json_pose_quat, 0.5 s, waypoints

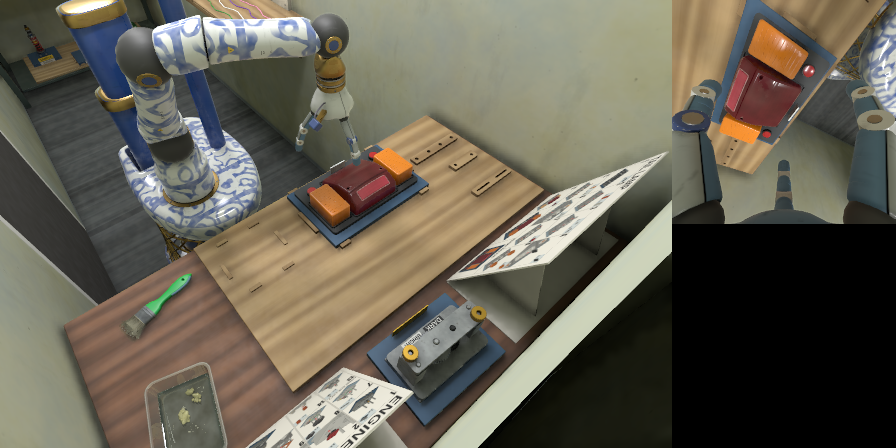R 375 284 971, -1 1 -100, -100 0 1, 142, tips 0 -82 147, 71 41 147, -71 41 147. Base. Camera 949 -154 1574, -49 37 -79, 63 78 -2
{"arm": {"position": [0.375, 0.284, 0.971], "rotation": [0.001, -0.706, 0.708, 0.006], "gripper": 0.142, "thumb": [0.000, -0.082, 0.147], "index": [0.071, 0.041, 0.147], "middle": [-0.071, 0.041, 0.147]}, "base": [0.000, 0.000, 0.000]}

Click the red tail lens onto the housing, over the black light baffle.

{"done": true}
